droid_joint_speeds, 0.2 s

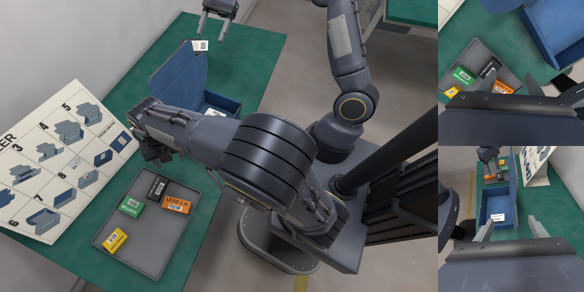R joints 9 40 3 50 28 94 -96, 586 -182 271, -1 77 -64, 100 1 0, 75. L joints -9 27 -8 92 -18 63 -31, 486 235 120, 0 -1 -100, -65 -76 0, 62. Torso joints 444. Base. Camera 201 404 711, 26 -43 -87, -86 -51 -1

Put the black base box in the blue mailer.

[0.00, 0.00, 0.00, 0.00, 0.00, 0.00, 0.00, 0.31, 0.43, 0.03, 0.17, -0.14, -0.04, -0.01, -1.29, 0.44, 0.000, 0.000, 0.000, 0.00]
